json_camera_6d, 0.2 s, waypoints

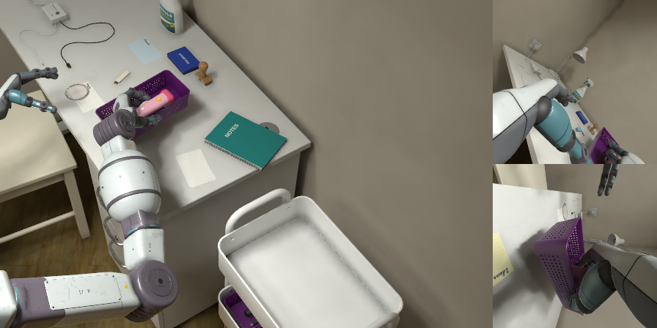R -281 -155 1952, 64 -4 77, -59 -66 46, 50, tips 22 30 153, 30 101 155, 6 101 154. L -566 -213 1920, 96 1 27, 15 81 -57, 119, tips 21 13 152, 30 -130 154, 6 -130 154. Camera 1521, 3 -64 -77
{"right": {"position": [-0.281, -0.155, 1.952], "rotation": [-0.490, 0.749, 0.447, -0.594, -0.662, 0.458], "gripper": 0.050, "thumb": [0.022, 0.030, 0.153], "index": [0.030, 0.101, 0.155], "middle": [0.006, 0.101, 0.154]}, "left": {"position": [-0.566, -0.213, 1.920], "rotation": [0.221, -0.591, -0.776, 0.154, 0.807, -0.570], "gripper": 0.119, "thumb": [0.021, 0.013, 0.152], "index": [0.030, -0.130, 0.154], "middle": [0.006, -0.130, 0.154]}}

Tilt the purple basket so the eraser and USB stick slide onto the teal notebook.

{"right": {"position": [-0.267, -0.159, 1.948], "rotation": [-0.400, 0.727, 0.557, -0.647, -0.655, 0.391], "gripper": 0.035, "thumb": [0.023, 0.050, 0.149], "index": [0.029, 0.089, 0.154], "middle": [0.006, 0.091, 0.153]}, "left": {"position": [-0.565, -0.213, 1.919], "rotation": [0.221, -0.591, -0.776, 0.154, 0.807, -0.570], "gripper": 0.119, "thumb": [0.021, 0.013, 0.152], "index": [0.030, -0.130, 0.154], "middle": [0.006, -0.130, 0.154]}}
